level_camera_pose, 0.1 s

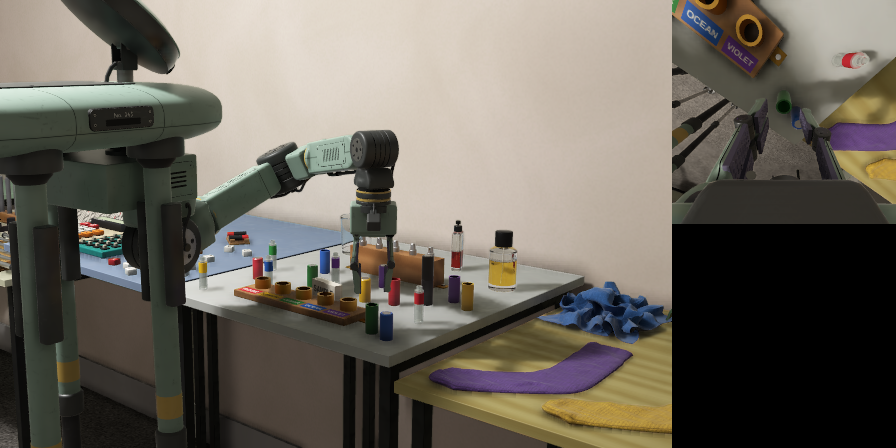R 69 412 1546, 0 100 0, 100 0 -4, 41. Base. Camera 512, 0 19 98, 100 0 0
R517603636500600500600500496041 B500500500

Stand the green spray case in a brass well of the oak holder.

R517608637
